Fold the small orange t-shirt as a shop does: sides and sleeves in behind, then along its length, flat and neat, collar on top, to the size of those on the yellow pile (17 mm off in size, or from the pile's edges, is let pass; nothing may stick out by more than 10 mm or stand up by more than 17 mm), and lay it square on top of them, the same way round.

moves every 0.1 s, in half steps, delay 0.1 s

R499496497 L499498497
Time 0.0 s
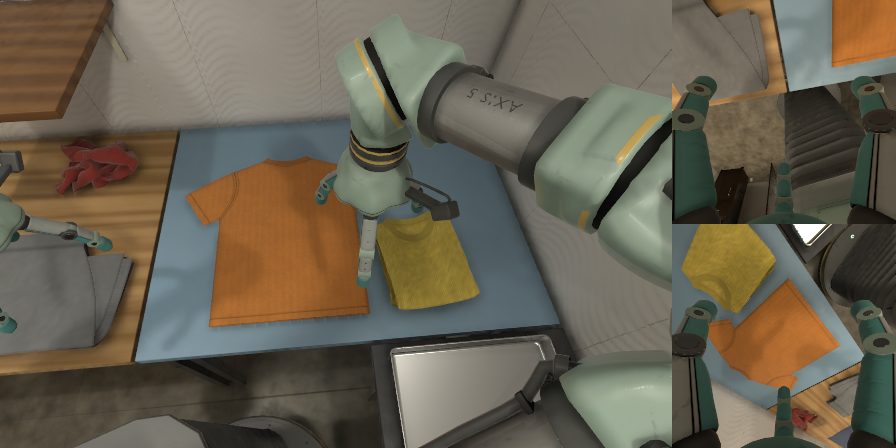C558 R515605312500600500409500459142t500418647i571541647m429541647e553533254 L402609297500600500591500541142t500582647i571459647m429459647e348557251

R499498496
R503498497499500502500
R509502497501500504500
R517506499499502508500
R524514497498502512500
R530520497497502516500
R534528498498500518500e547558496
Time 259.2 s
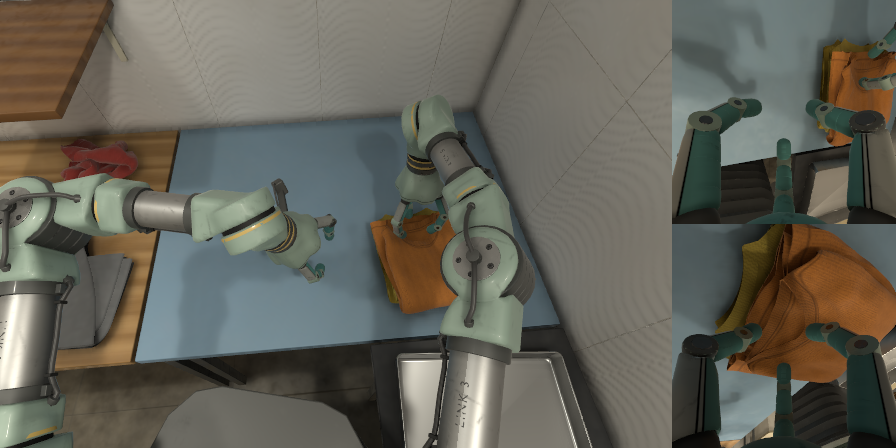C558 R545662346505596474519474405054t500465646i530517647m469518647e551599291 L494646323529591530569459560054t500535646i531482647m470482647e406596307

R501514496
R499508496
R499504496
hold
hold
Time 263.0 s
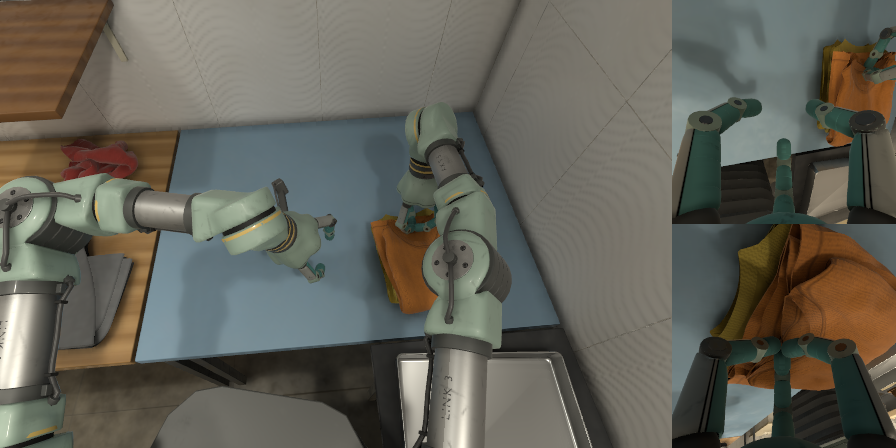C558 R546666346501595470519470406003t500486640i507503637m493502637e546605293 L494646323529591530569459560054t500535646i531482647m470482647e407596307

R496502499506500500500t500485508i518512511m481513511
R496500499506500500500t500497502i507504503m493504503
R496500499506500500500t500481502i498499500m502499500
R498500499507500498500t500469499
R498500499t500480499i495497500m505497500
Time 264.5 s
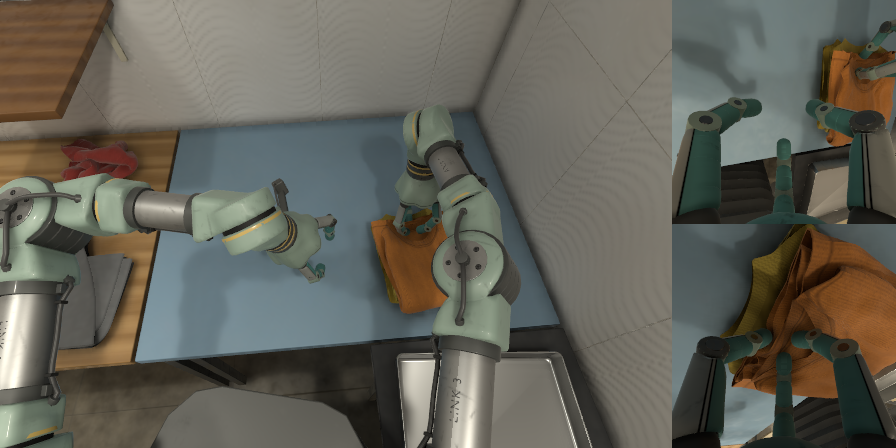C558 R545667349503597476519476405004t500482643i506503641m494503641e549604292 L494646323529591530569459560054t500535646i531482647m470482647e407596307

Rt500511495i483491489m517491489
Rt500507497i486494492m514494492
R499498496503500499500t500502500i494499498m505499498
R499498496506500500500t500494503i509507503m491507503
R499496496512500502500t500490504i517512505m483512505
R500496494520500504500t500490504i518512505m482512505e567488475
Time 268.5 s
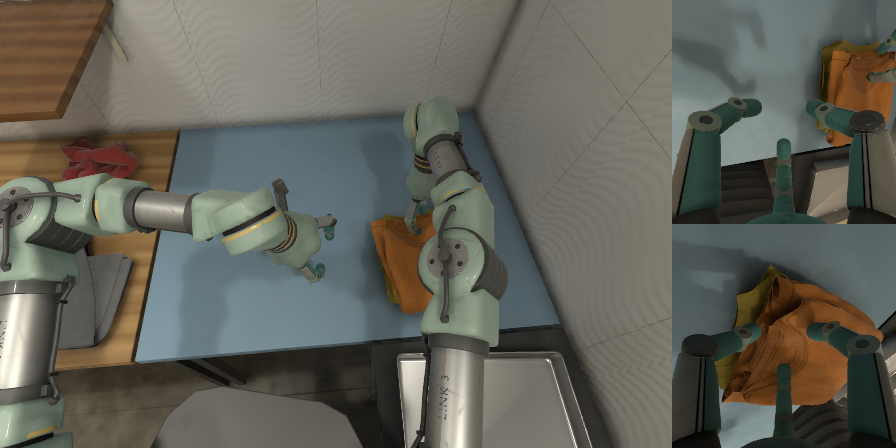C558 R554664350517595476517473405056t500464647i531518647m469518646e545604293 L494646323529591530569459560054t500535646i531482647m470482647e407596307

hold
hold
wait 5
R501500492501500498500
R501502490499500496500e504512499
R501502484e516504497
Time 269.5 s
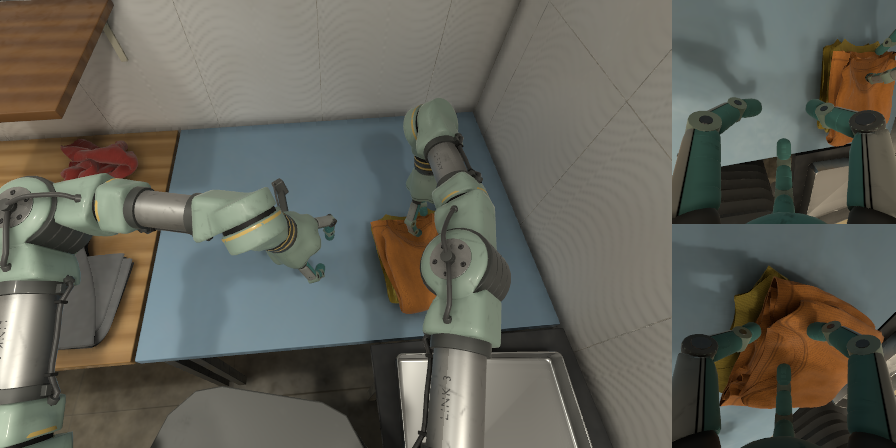C558 R555664350518595476517473405056t500464647i531518647m469518646e546604293 L494646323529591529569459560054t500535646i531482647m470482647e407596307

R500500479499500496500
R502500475
R502496475
R499494477498500499500
R497492476497500501500
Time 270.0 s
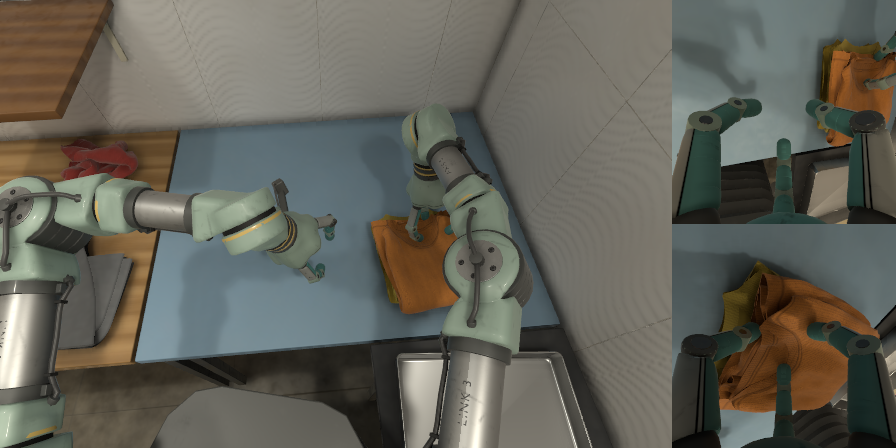C558 R555664346520595475516472405056t500464647i531518647m469518646e553601290 L494646323529591530569459560054t500535646i531482647m470482647e407596307

R496492480497500503500
R495492482498500506500
R495494488
R497494491
hold
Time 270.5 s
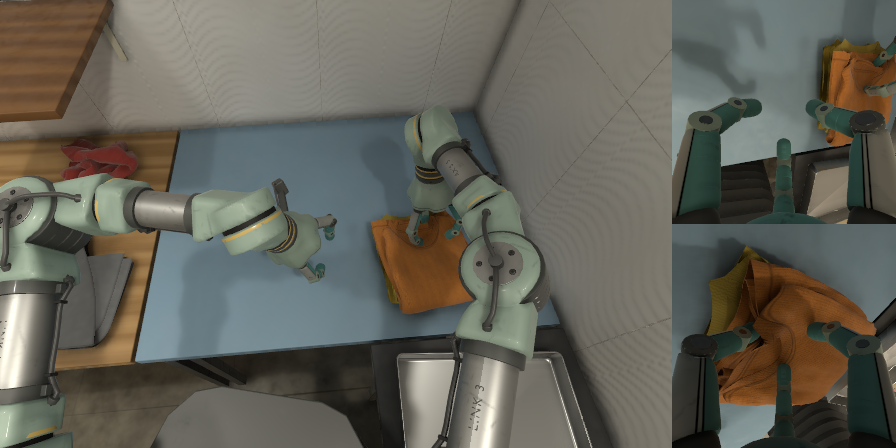C558 R555663344518595474517471406056t500464647i531518647m469518646e556599289 L494646323529591530569459560054t500535646i531482647m470482647e407596307

hold
hold
hold
hold
R499498496
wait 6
R497498495
hold
hold
R500494494503500503500
R502492494509500505500t500501500i499499500m501500500
R502490494516500509500t500505499i494497499m505497499
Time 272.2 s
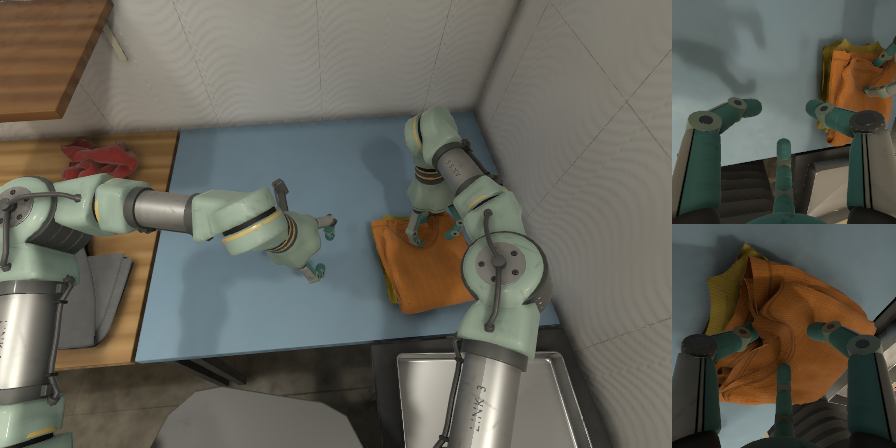C558 R554663343517595474517472406056t500464647i531518647m469518646e558599288 L494646323529591529569459560054t500535646i531482647m470482647e407596307

R500488494520500510500t500504500i497498500m503499500
R497488495522500511500t500505499i493496498m506496499
R495490496522500511500t500511497i486492495m514492496
R494492500521500513500t500501500i498499500m501499500
R496494501519500512500t500507499i492496498m507496498
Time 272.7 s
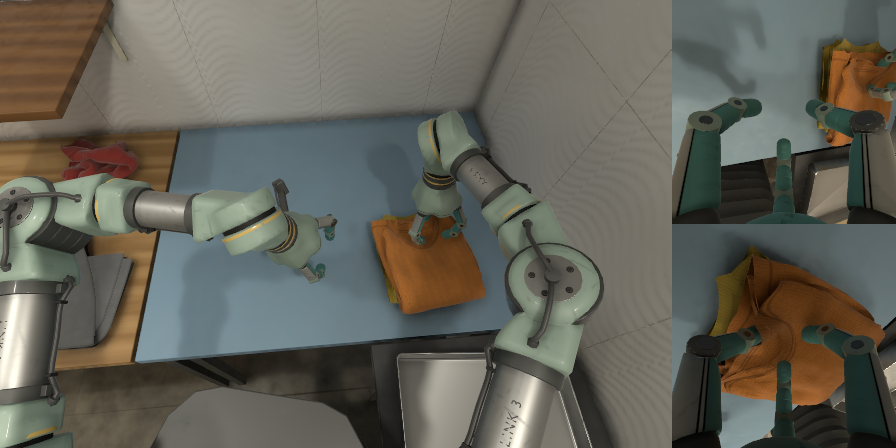C558 R554662343510599488519486403034t500473645i521512644m479512644e570597282 L494646323529591530569459560054t500535646i531482647m470482647e407596307

R496494501515500511500t500499502i504502503m497502502
R496496501512500510500t500503499i496498499m504498499
Rt500498501i504502502m497502502
hold
hold
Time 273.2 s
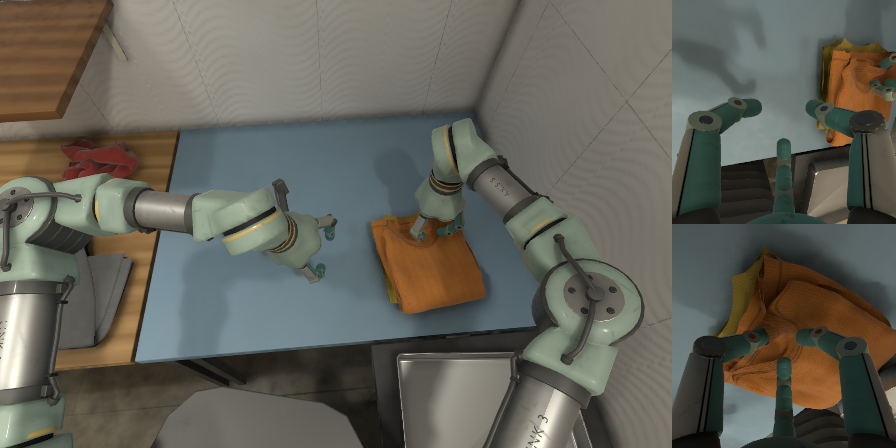C558 R553661344503600497519497402034t500474646i521512645m479512645e575598279 L494646323529591530569459560054t500535646i531482647m470482647e407596307

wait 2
R498498499t500501500i498499500m502499500
R498500499502500501500t500507498i491495497m509495497
R497500501504500501500t500504500i496498500m504498500
R497500501506500502500t500503499i495497498m505497498
R497498503t500511496i486492493m514492493
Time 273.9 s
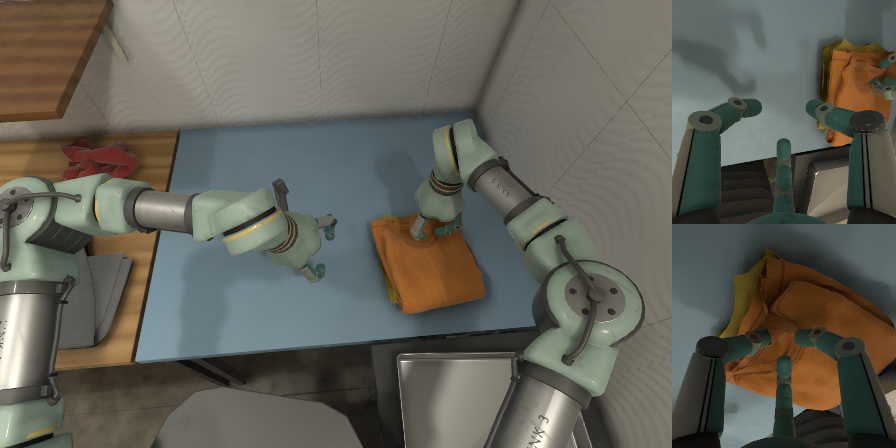C558 R553662345502600498519498402027t500478646i518510645m482511645e576598279 L494646323529591530569459560054t500535646i531482647m470482647e407596307

R497498503504500499500t500503501i498499501m502499501
R497498503m499500503
R496498505t500499503i503502504m497502504
R496496505t500503501i499499502m501499502
R496496505t500505500m504498500
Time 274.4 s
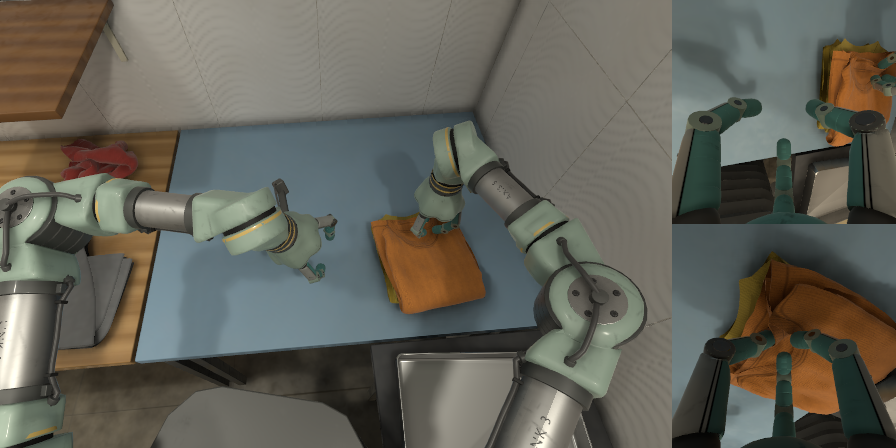C558 R553662346502600500519500402019t500482647i514508646m485509646e576599279 L494646323529591530569459560054t500535646i531482647m470482647e407596307

R496496505t500505500i496498500m504498500
R498496506t500505500i495497500m505497500
R498496506t500505500i495497500
R497494503t500505500i495497500m504497500
Rt500505500i495497500m505497500
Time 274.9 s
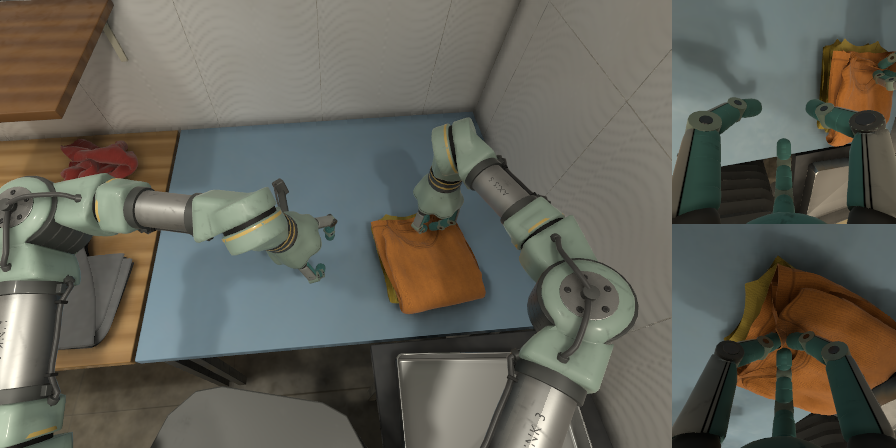C558 R553662348502600500519500402005t500490647i509505647m491505647e574599280 L494646323529591530569459560054t500535646i531482647m470482647e407596307

R498496499t500505500i495497500m505497500
Rt500506499i494496499m506497499
Rt500508498i492496498m507496498
Rt500510495i488493493m511493493
Rt500522487i474485480m526485481
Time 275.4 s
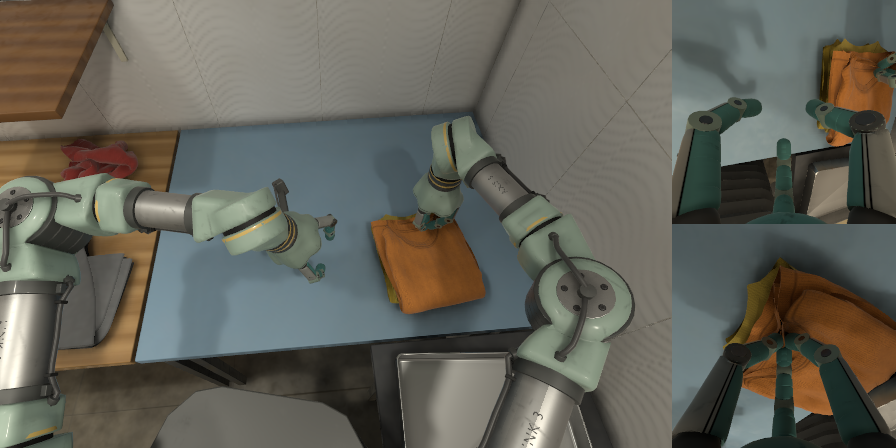C558 R553662348502600500519500402001t500491649i507505649m493505649e574599280 L494646323529591530569459560054t500535646i531482647m470482647e407596307

Rt500532477i463478464m537478465
Rt500534475i462477460m538477461
Ri462476461
hold
R498496499m537477462
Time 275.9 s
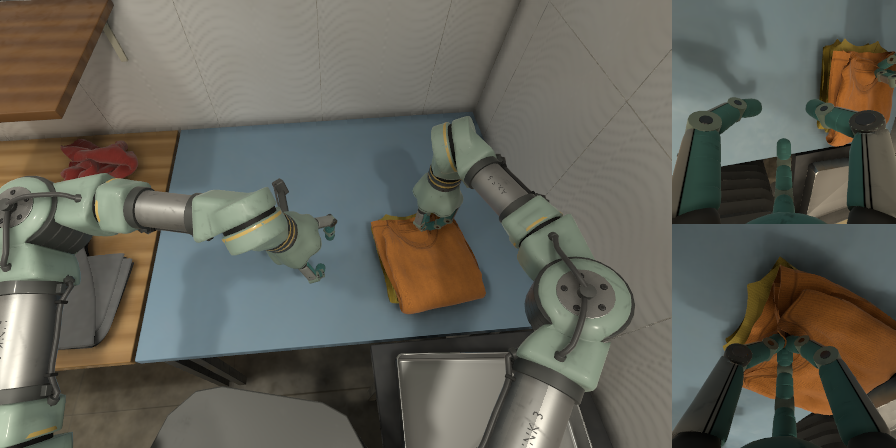C558 R553661348502600501519501402000t500492648i505504648m496503647e574598280 L494646323529591530569459560054t500535646i531482647m470482647e407596307

R497500495m536479463
Rm536480464
R499498496500500500500
hold
hold
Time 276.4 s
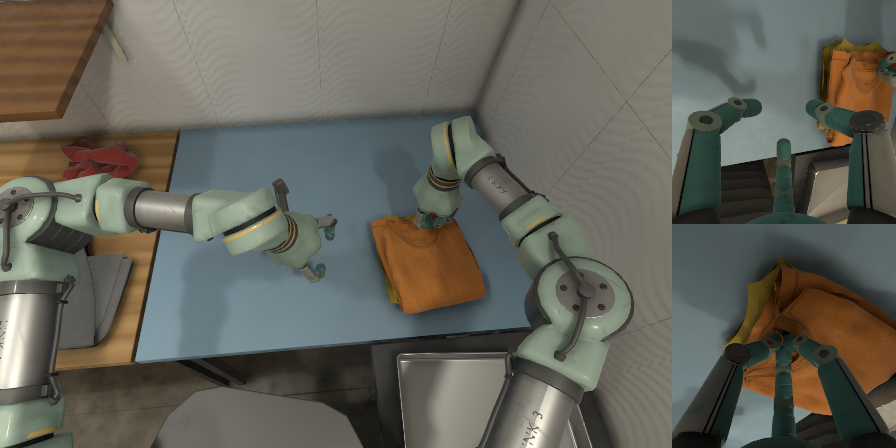C558 R553662348502600500519500402000t500491649i505503648m496502646e574599280 L494646323529591530569459560054t500535646i531482647m470482647e407596307

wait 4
R498496499
R497496503
R496496505
R496496507
R495494509
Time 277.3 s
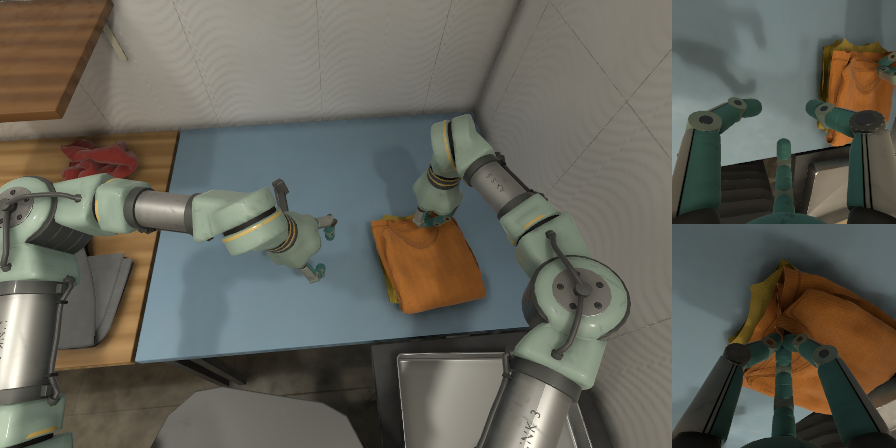C558 R552661349502600500519500402000t500491649i505503648m496502646e572599281 L494646323529591530569459560054t500535646i531482647m470482647e407596307

R495494509
R494492511
R496494511
R496494511
R497494510
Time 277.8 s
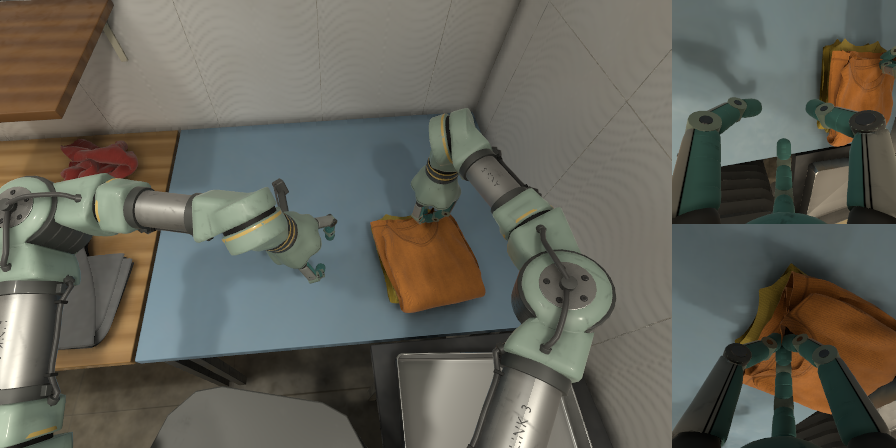C558 R552661352502600500519500402000t500491649i505503648m496502646e569599283 L494646323529591530569459560054t500535646i531482647m470482647e407596307

R495494509
R495494509
R498494508
R498494506
hold
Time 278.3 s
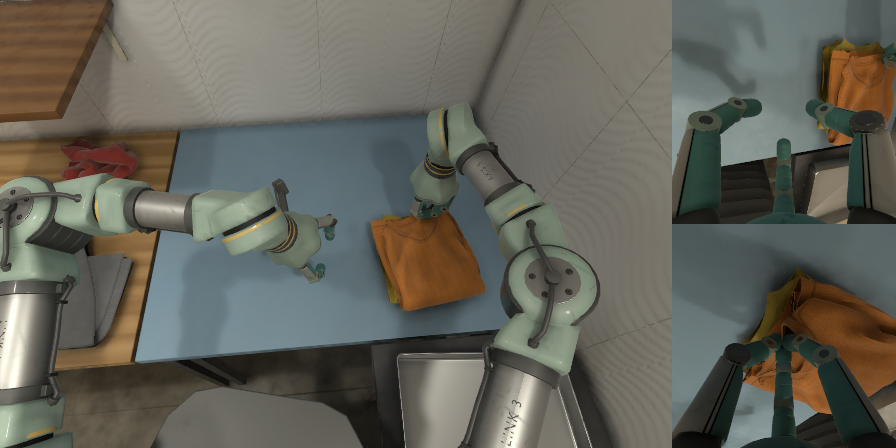C558 R551660354502600500519500402000t500491649i505503648m496502646e566599285 L494646323529591530569459560054t500535646i531482647m470482647e407596307

hold
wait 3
R498498499
R497498503
R496498505
R496496507
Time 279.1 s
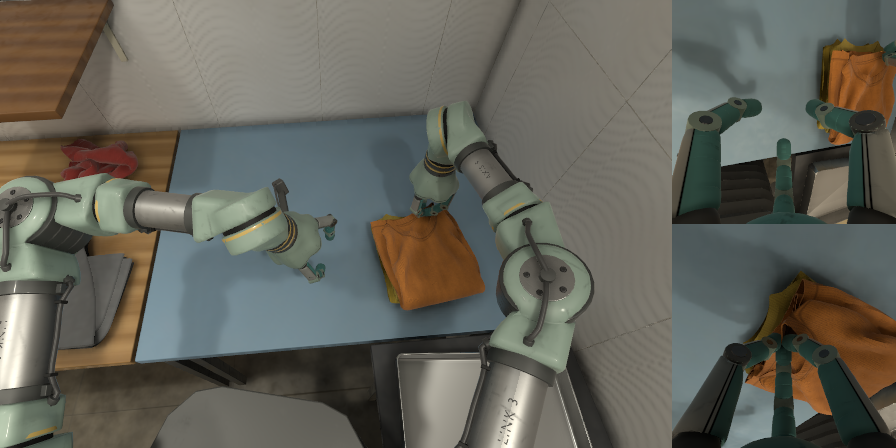C558 R551660355502600500519500402000t500491649i505503648m496502646e565599285 L494646323529591530569459560054t500535646i531482647m470482647e407596307

R495496509
R495496509
R494498511
R497498510
R497498510
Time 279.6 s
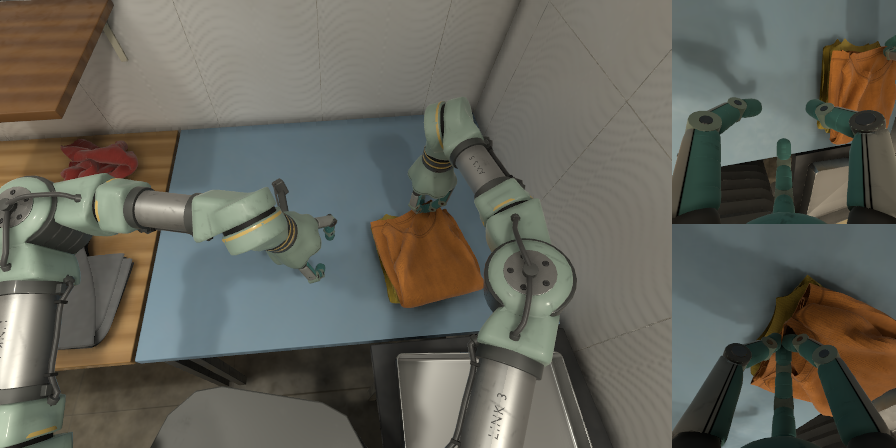C558 R551660358502600500519500402000t500491649i505503648m496502646e561600287 L494646323529591530569459560054t500535646i531482647m470482647e407596307

R495496509
R496496507
R496496505
hold
hold
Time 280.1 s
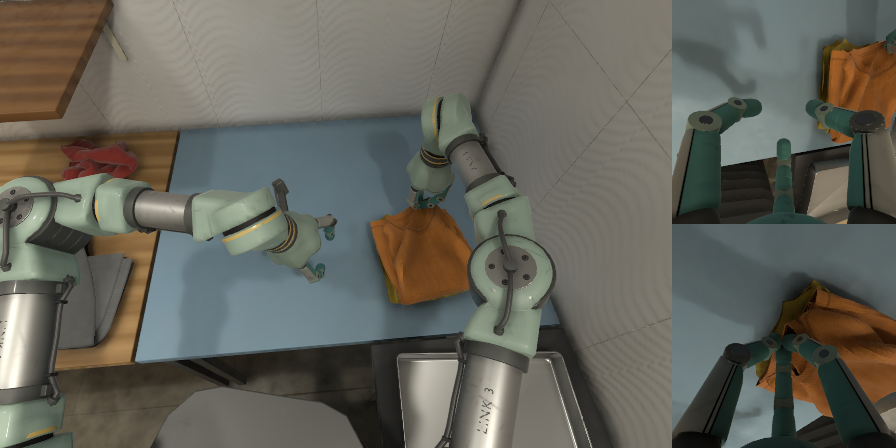C558 R550660360502600500519500402000t500491649i505503648m496502646e557601289 L494646323529591530569459560054t500535646i531482647m470482647e407596307

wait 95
R497502495
R499506497t500535475i463479463m535480466
R499510497t500528482i470483474m527485476
R498510499t500513492i487493490m511494492
R496508499t500498497i504503498m495504499
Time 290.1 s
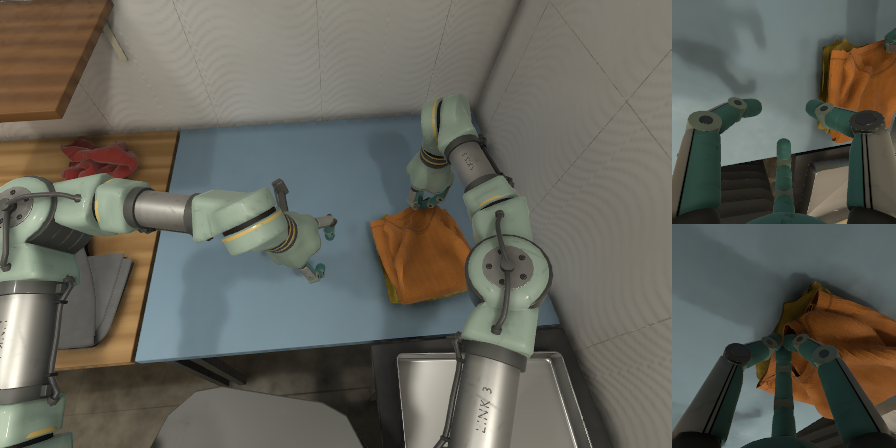C558 R550661360502600500519500402000t500491649i505503648m496502646e557602289 L494646323529591530569459560054t500535646i531482647m470482647e407596307

R496504499t500502497i501501498m497502500
R498500499t500495498i508505499m489506501
R498496499t500497499i506503500m492504501
R497494501t500490499i510506500m487507500
R496490499t500496500i504502500m495502500
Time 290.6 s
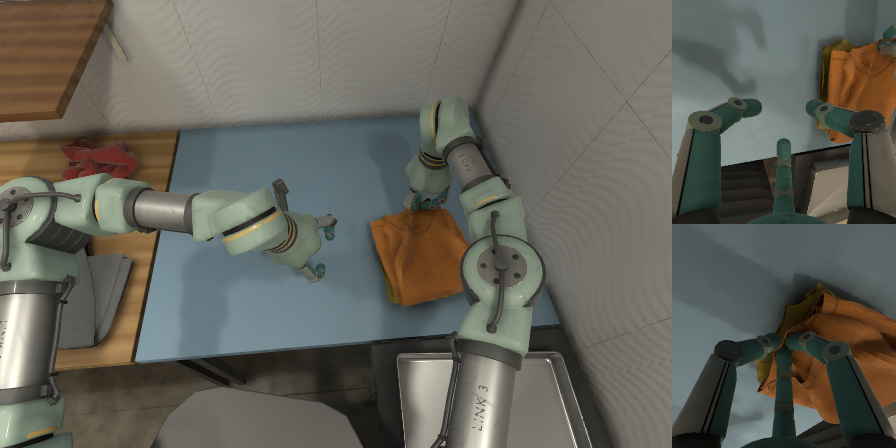C558 R550662361502600500519500402012t500486646i512507646m487507646e555603290 L494646323529591530569459560054t500535646i531482647m470482647e407596307

R497488497500492500500t500490500i509505500m492504500
R497484495500486500500t500493501
R496480492500478500500
R496478492500474500500
R494478492500470500500
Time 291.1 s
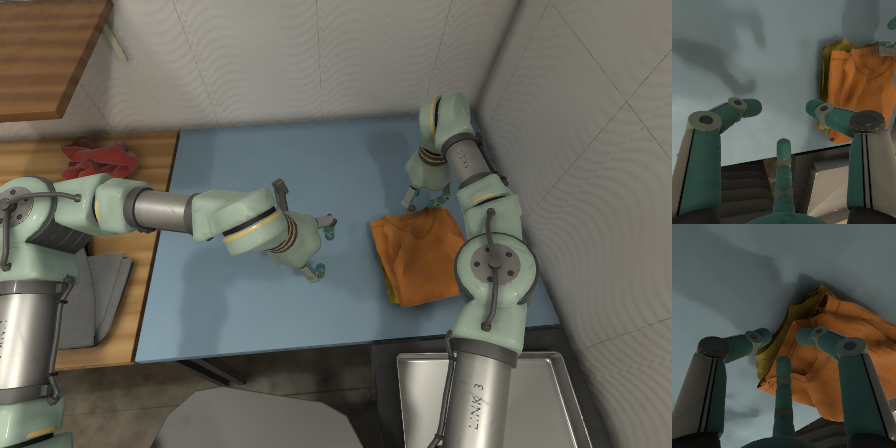C558 R550660361502600500527500404033t500475647i522512646m479512646e554601290 L494646323529591530569459560054t500535646i531482647m470482647e407596307

R495478490500468500500i500500501
R491478489500464500500
R491478489500462500500
R490478486500460500500
R490478486500460500500
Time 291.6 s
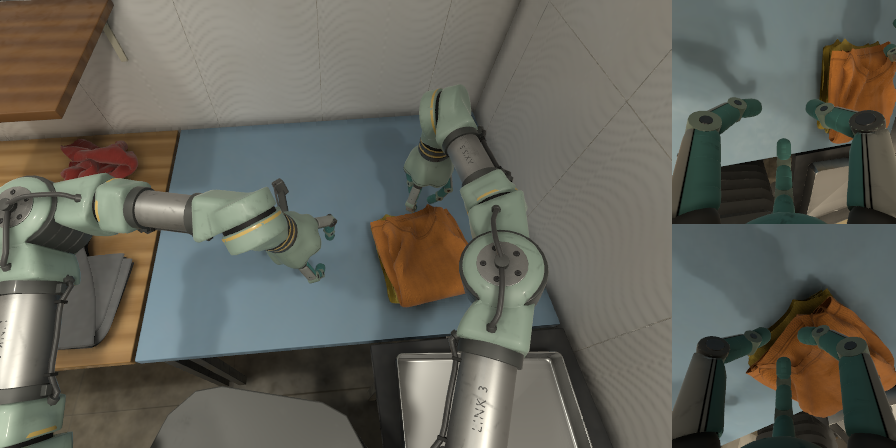C558 R548656360502600501550500413034t500475647i522513647m478512646e555598289 L494646323529591530569459560054t500535646i531482647m470482647e407596307

R488480484500458500500
R488480484500456500500
R486482483500454500500
R485484483500454500500
R485486481497454501500
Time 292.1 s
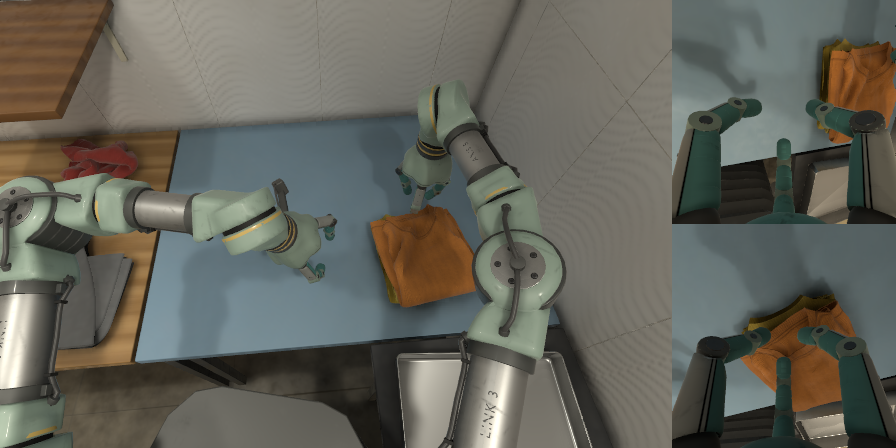C558 R546652358501600501574500433034t500475647i522513647m478512646e558595287 L494646323529591530569459560054t500535646i531482647m470482647e407596307

R483488480497454501500
R483490480497454501500
R482494477500454500500
R482496477500454500500
R481496475500454500500
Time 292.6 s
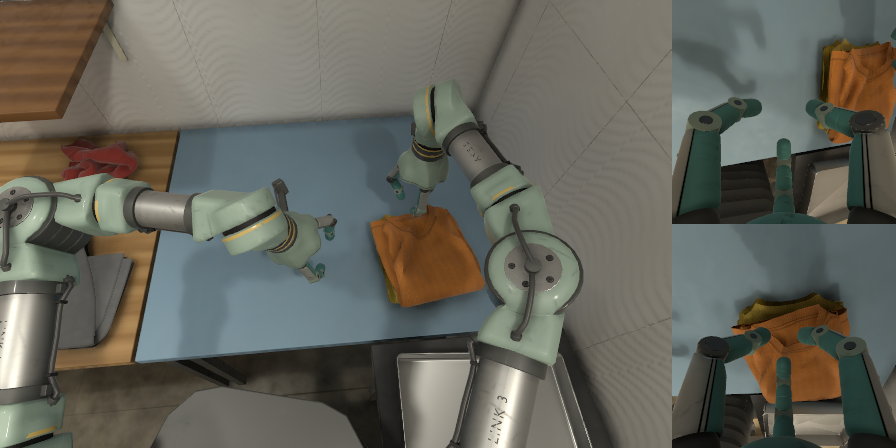C558 R543650355501600500592499460034t500475647i522513647m478512646e561592285 L494646323529591529569459560054t500535646i531482647m470482647e407596307

R480498477500456500500
R478500476500458500500
R480502477500458500500
R481504475499460502500
R481504475499462502500
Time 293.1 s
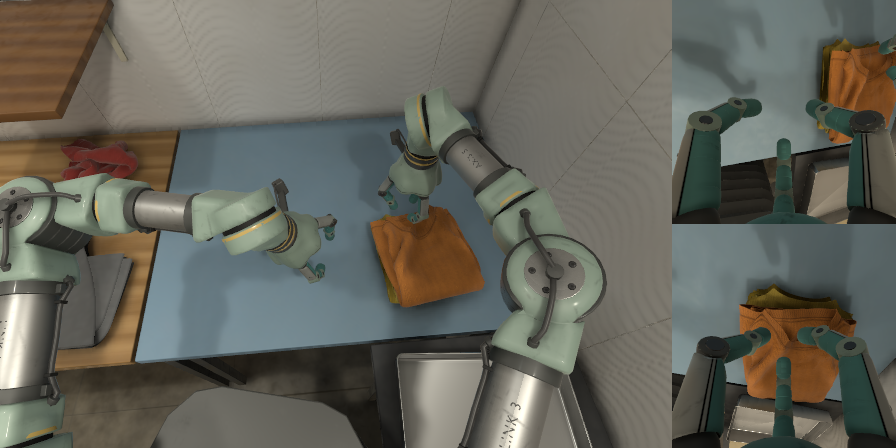C558 R539651350501600501600499491034t500475647i522513647m478512646e564591283 L494646323529591530569459560054t500535646i531482647m470482647e407596307

R481506475499464502500
R482506477500466500500
R483506480500470500500
R483506480500478500500
R486504483
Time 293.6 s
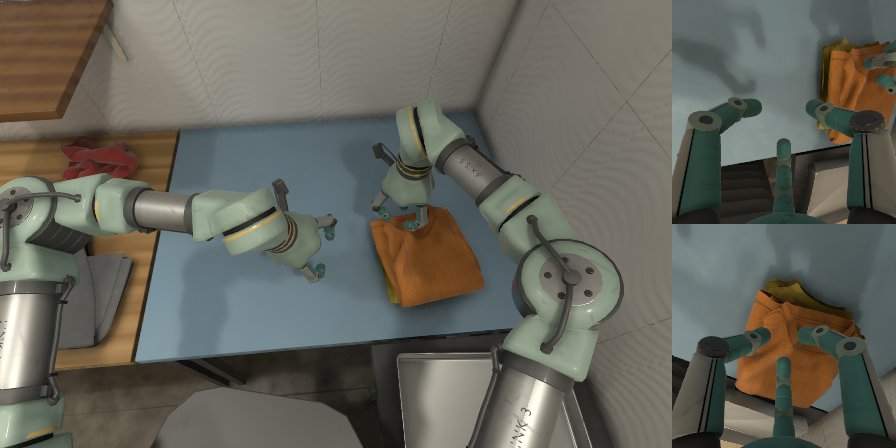C558 R536653346500600500599500515034t500475647i522513647m478512646e567591282 L494646323529591530569459560054t500535646i531482647m470482647e407596307

R490502486500494500500
hold
hold
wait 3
R500498500
hold
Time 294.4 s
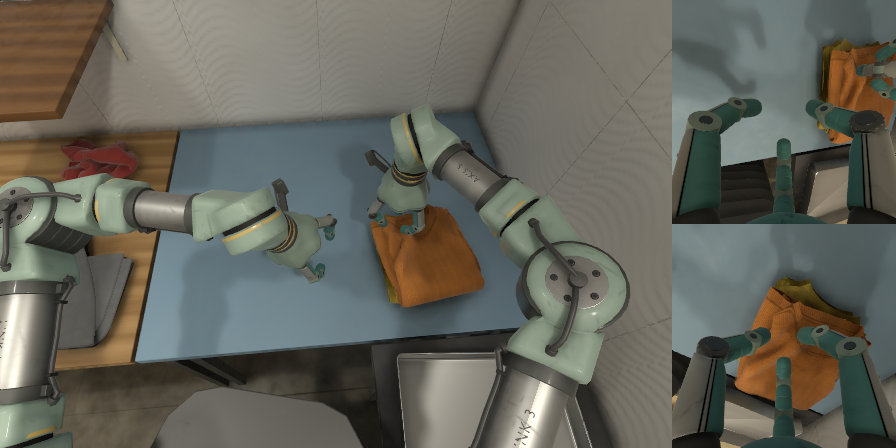C558 R534653344500600500598500519034t500475647i522513647m478512646e567591282 L494646323529591530569459560054t500535646i531482647m470482647e407596307

hold
hold
R499506496499500502500
R498514493499500504500
R499526491498500506500
R497532489498500508500
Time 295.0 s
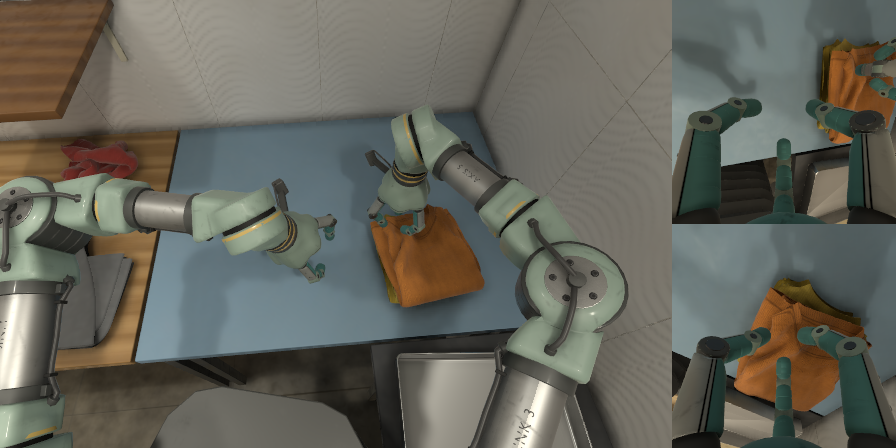C558 R534655344499600500598501519034t500475647i522513647m478512646e568592282 L494646323529591530569459560054t500535646i531482647m470482647e407596307

R499538489499500508500
R499538491499500508500
R500534494499500508500
R499526496
R501516496499500504500
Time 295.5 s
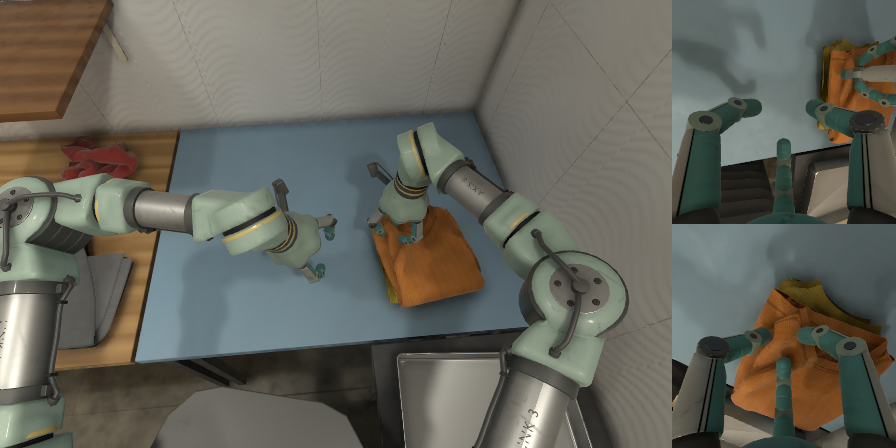C558 R534663343493600499598507519034t500475647i522513647m478512646e572598281 L494646323529591530569459560054t500535646i531482647m470482647e407596307

R501508498t500502500i498499500m502499501
R501502498499500502500t500505499i494497498m505498499
R499500497499500502500t500511496i487492494m512493495
R497498497499500504500t500518492i478487488m521488488
R495498496t500521489i475485484m525486484
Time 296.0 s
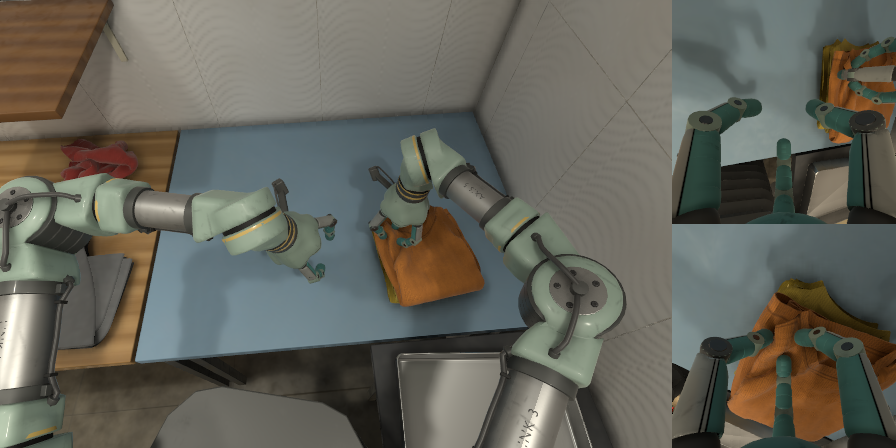C558 R534665343491600498598509519017t500483645i514508644m485508644e572599281 L494646323529591530569459560054t500535646i531482647m470482647e407596307

Rt500516491i481489487m519489487
R495496496t500515492i482490488m518490488
R494496498t500516492i481489487
R494496498
Rt500515492i482489487m518490488
